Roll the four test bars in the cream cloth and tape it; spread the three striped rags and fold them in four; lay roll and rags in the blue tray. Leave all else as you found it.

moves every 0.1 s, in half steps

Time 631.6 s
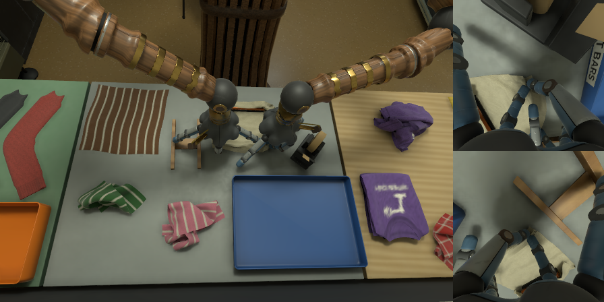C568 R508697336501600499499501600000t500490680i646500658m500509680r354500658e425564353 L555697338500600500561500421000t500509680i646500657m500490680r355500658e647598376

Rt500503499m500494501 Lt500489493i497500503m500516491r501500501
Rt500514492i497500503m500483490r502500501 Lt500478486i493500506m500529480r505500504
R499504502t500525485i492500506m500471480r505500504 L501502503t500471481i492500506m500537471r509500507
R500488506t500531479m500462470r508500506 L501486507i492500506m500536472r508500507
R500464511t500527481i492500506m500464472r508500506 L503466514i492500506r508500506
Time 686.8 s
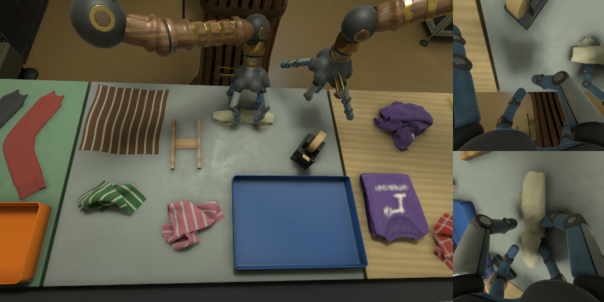C568 R533693365501588452569534564076t500454679i550498679m499550679r454500678e440599363 L591674377501600500430501429026t500523679i646500657m500477679r354500658e676545379

R497496503506500500500i505503502m504505502
R497492503513500501500
R497486501514500502500i501502501m503501501
R499480502515500500500i495500499m500496500
R499478502515500500500i492500498m498493498
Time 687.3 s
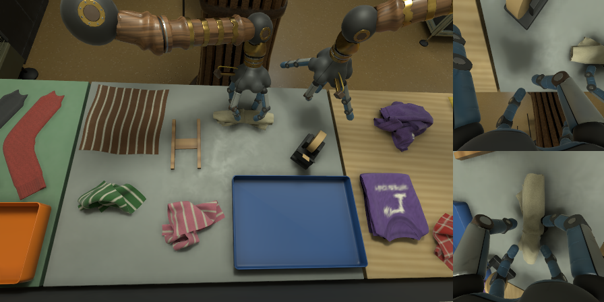C568 R533690366501593463569527567078t500454679i551501680m502552681r454500678e438596362 L591674377501600500430501429026t500523679i646500657m500477679r354500658e676545379

R497478501515500500500i493499498m498493498
R498480499520500500500
R499482497523500501500
R498484495526500500500
R498482495526500500500
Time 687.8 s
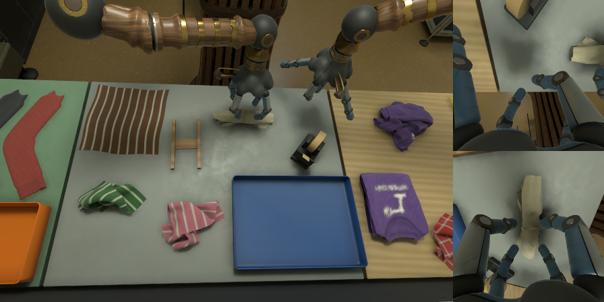C568 R533686366500598480569515571072t500454679i546500679m500546679r454500678e434591361 L591674377501600500430501429026t500523679i646500657m500477679r354500658e676545379

R498482495524500499500e489476491
R499484493522500500500
R499488493518500499500
R497492497513500499500
R498494499509500499500
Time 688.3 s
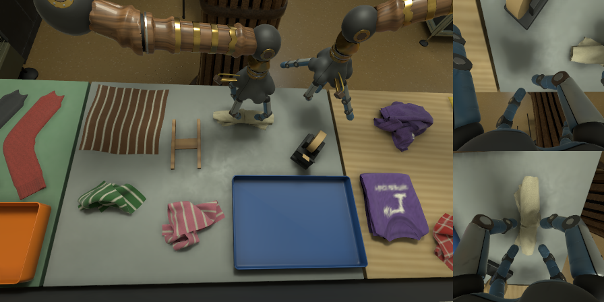C568 R533682364500600498569501572072t500454679i546500679m500546679r454500678e431587359 L591674377501600500430501429026t500523679i646500657m500477679r354500658e676545379

hold
hold
R498508504t500499500i501500500m500501500
R498516504t500493500i506500500m500506500r494500501
R497522503500502500500t500488500i512500500m500512500r488500501
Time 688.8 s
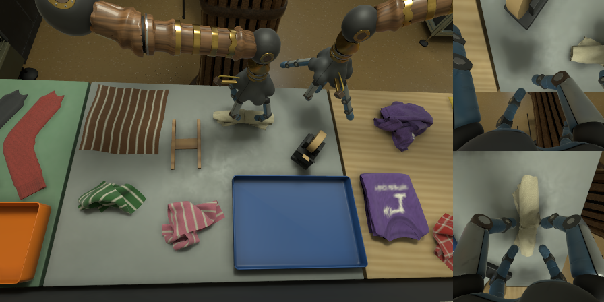C568 R533684365500600500569500572079t500450679i549500679m500549679r451500679e432588360 L591674377501600500430501429026t500523679i646500657m500477679r354500658e676545379

R497524501t500487500i513500500m500513500r487500501
R499526502r491500500
R499526502500502500500
R498524504
R498522504
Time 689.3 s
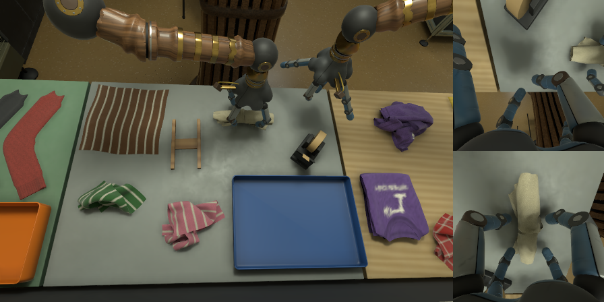C568 R533691365500600500570500571101t500439679i561500679m500560679r440500679e433592361 L591674377501600500430501429026t500523679i646500657m500477679r354500658e676545379

R497522501498500499500
R497522501
R498518504
R498512504
R497506501
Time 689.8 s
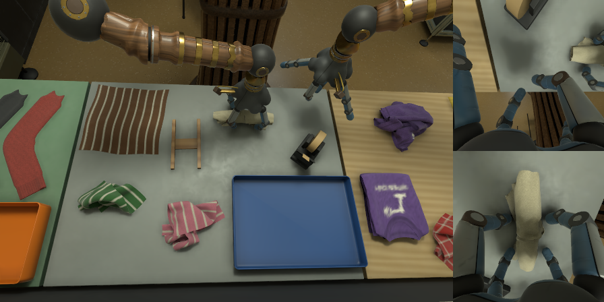C568 R533696365500600500570500571101t500439679i561500679m500560679r440500679e433594362 L591674377501600500430501429026t500523679i646500657m500477679r354500658e676545379

hold
hold
hold
R500498506
R499498508
R498500510
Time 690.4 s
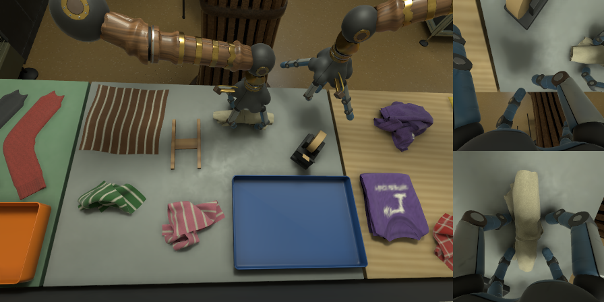C568 R533696366500600500570500571101t500439679i561500679m500560679r440500679e433594363 L591674377501600500430501429026t500523679i646500657m500477679r354500658e676545379

R497500512
R498500516
R499498517
R499498517
R499500519r500501500
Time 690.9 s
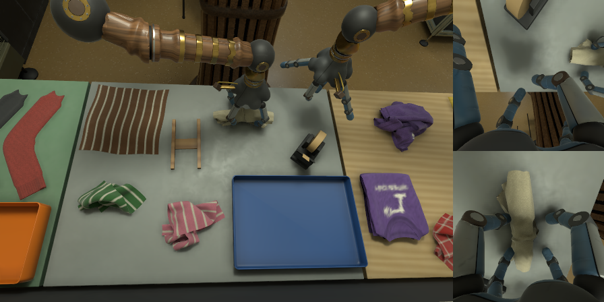C568 R533697369500600500570500571102t500439679i561500679m500560679r439499679e433595363 L591674377501600500430501429026t500523679i646500657m500477679r354500658e676545379

R497500518
R498500516
R498500514
R498500514
R499500513
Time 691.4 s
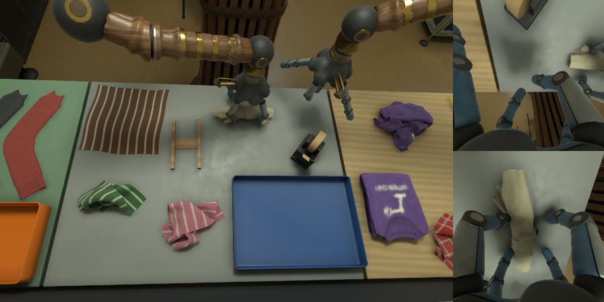C568 R533697373500600499570500571102t500439679i561500679m500560679r439500679e433596364 L591674377501600500430501429026t500523679i646500657m500477679r354500658e676545379

R498500510t500501499r500501499
hold
hold
Rr501501500
hold
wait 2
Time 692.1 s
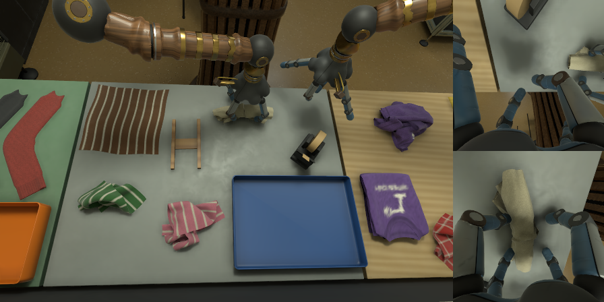C568 R533697374500600500570500571101t500439678i561500679m500560679r439500678e433597364 L591674377501600500430501429026t500523679i646500657m500477679r354500658e676545379

R499492502
R498486499
R499480497t500500501
R496476494
R490468492500506500500r500499501
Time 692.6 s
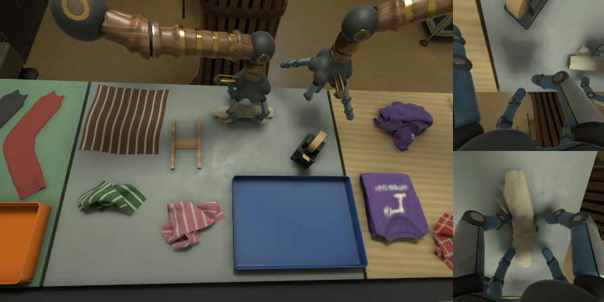C568 R533693373500600500570500571101t500439679i561500679m500560679r439501678e432595363 L591674377501600500430501429026t500523679i646500657m500477679r354500658e676545379

R482462490500510500500
R474462489500512500500r500499500
R468466489500512500500
R462474488500514500500
R456480486500516500500e458482513
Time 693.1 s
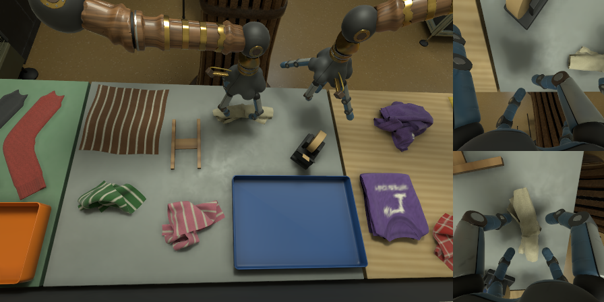C568 R526684370501600500578500563101t500439679i561500679m500560679r440500679e424591365 L591674377500600500430501429026t500523679i646500657m500477679r354500658e676545379

R450484486500518500500e454480516
R446486484500518500500
R443488485500516500500
R447492487502512501500
R456494491502510501500
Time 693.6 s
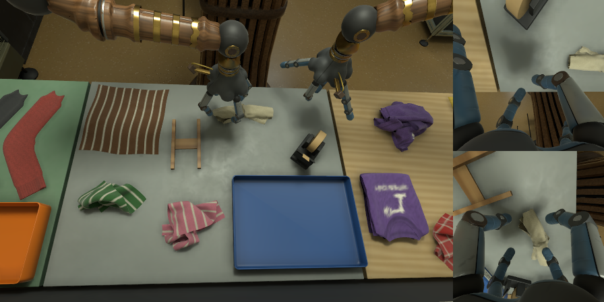C568 R512681365501600500587499550101t500439679i561500679m500560679r439500679e410586371 L591674377501600500430501429026t500523679i646500657m500477679r354500658e676545379

R466496493499506502500
R482498497
R494498500
R500498500500500500500
hold
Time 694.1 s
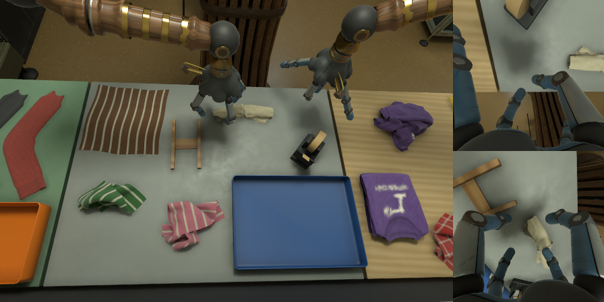C568 R507680364500600500588500548101t500439679i561500679m500560679r439500679e406584373 L591674377501600500430501429026t500523679i646500657m500477679r354500658e676545379

hold
hold
Rt500497500i505500501m500503500r495500501
Rt500485503i520500502m500514503r480500502
Rt500472503i551500497m500531503r452500499
Rt500463500i570500484m500536500r433500487
